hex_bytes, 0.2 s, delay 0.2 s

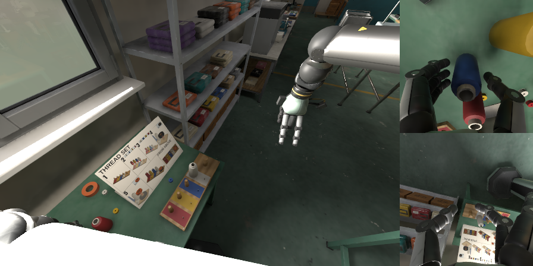R 336 427 426, 1 100 3, -16 3 -99, 34, tips 0 -27 145, 23 103 129, 0 25 147, -23 102 130. L -507 776 76, 0 100 -1, -53 1 85, 66, tips 0 44 145, 23 -39 147, 0 -40 147, -23 -39 147. Base. Camera 1649, 0 75 66, 100 0 0

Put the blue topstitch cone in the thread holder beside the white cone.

800800800800800800BB780080080080080080080080080080080080080080080080080080096C8007E1800800822800800823800800823800800800800
